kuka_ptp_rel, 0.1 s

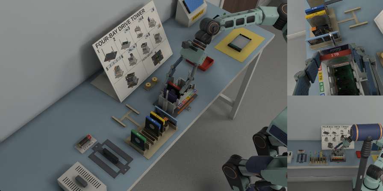R joints 34 79 92 102 127 -52 -38, 482 336 129, -8 70 -71, 99 12 0, 69. Torso joints 277. Base. Camera -116 1136 1212, 45 -46 -76, -68 -73 4

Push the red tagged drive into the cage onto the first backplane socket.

PTP_REL {A1 -0.14, A2 0.32, A3 -0.45, A4 0.01, A5 -0.32, A6 0.33, A7 -0.11}
GRIP(59.4)
